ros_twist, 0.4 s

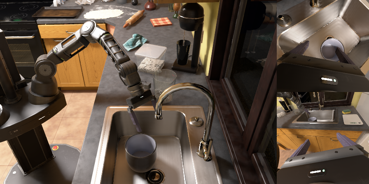R 494 -290 1077, 46 76 -46, 88 -47 10, 110. L 661 377 962, 54 -4 -84, -10 -100 -2, 110. Camera 1251 -193 1758, -60 52 -60, 67 74 -4

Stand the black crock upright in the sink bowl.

right_twist: {linear: {x: 0.000, y: 0.000, z: 0.000}, angular: {x: 0.00, y: 0.00, z: 0.00}}
right_gripper: {position: 0.110}
left_twist: {linear: {x: -0.003, y: 0.000, z: 0.012}, angular: {x: 0.00, y: 0.00, z: 0.00}}
left_gripper: {position: 0.110}
